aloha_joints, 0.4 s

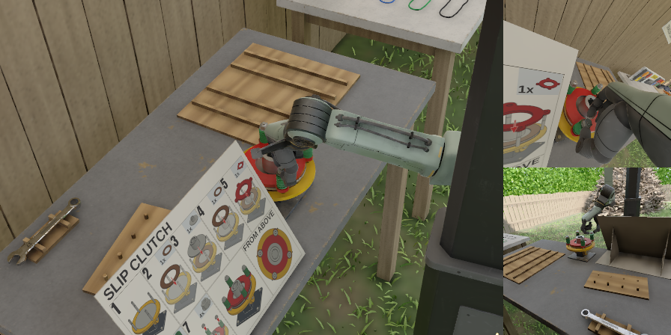R joints -100 0 105 -32 -87 60, 99 462 142, 0 -1 -100, 80 60 -1, 12, tips 22 34 129, 23 78 131, 8 53 88, -13 48 79. Torso joints 833. Base. Camera -866 82 1149, 66 31 -69, 37 -93 -6
[-1.747, 0.008, 1.826, -0.565, -1.524, 1.042, 0.11, 0.022, 0.034, 0.129, 0.023, 0.078, 0.131, 0.008, 0.053, 0.088, -0.013, 0.048, 0.079, 0.833, 0.000, 0.000, 0.000]

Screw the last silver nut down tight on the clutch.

[-1.604, -0.082, 1.922, -0.277, -1.257, 0.460, 0.11, 0.022, 0.034, 0.129, 0.023, 0.078, 0.131, 0.008, 0.053, 0.090, -0.013, 0.048, 0.079, 0.833, 0.000, 0.000, 0.000]
